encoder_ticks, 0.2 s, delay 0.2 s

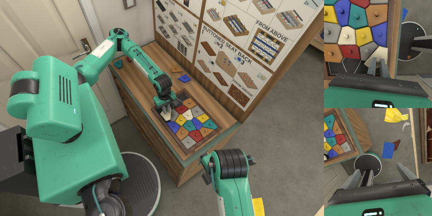R joints 93 66 -69 131 -73 106 -112, 403 -288 297, 0 0 -100, 0 -100 0, 110. L joints 77 47 -91 126 79 -76 -11, 442 132 85, 0 -18 -98, -100 0 0, 13. Torso joints 661. Base. Camera 215 -320 965, 21 47 -86, 90 -44 -2
3105,2800,1258,3544,1213,3257,774,110,2929,2584,1007,3478,2944,1183,1918,13,661,0,0,2048

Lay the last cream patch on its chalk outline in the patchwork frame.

3104,2800,1258,3544,1213,3257,774,110,2901,2580,993,3463,2909,1203,1912,0,661,0,0,2048
